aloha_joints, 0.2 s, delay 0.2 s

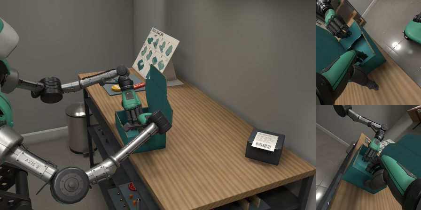R joints 58 28 -29 79 93 -77 -60, 592 -85 846, 6 37 -93, 11 92 37, 28, tips 14 25 124, 21 66 125, 4 68 126, -13 64 122, -28 66 109. L joints 67 21 -33 67 71 -93 -73, 613 131 800, 11 6 -99, 11 99 8, 96, tips 15 7 124, 21 -102 125, 4 -108 125, -12 -102 122, -28 -101 104. Torso joints 162. Base. Camera 215 -1054 1452, 37 83 -42, 91 -41 1
[1.165, 0.369, -0.572, 1.173, 1.233, -1.628, -1.270, 1.00, 0.015, 0.007, 0.124, 0.021, -0.102, 0.125, 0.004, -0.108, 0.125, -0.012, -0.102, 0.122, -0.028, -0.101, 0.104, 1.015, 0.494, -0.510, 1.376, 1.621, -1.350, -1.040, 0.29, 0.014, 0.025, 0.124, 0.021, 0.066, 0.125, 0.004, 0.068, 0.126, -0.013, 0.064, 0.122, -0.028, 0.066, 0.109, 0.162, 0.000, 0.000, 0.000]

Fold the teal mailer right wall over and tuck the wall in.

[1.168, 0.361, -0.597, 1.155, 1.207, -1.625, -1.272, 1.00, 0.015, 0.008, 0.124, 0.021, -0.101, 0.126, 0.005, -0.106, 0.127, -0.012, -0.102, 0.122, -0.028, -0.102, 0.104, 1.072, 0.488, -0.604, 1.354, 1.507, -1.382, -0.984, 0.10, 0.016, 0.032, 0.123, 0.021, 0.066, 0.125, 0.004, 0.065, 0.125, -0.013, 0.064, 0.122, -0.028, 0.066, 0.109, 0.161, 0.000, 0.000, 0.000]
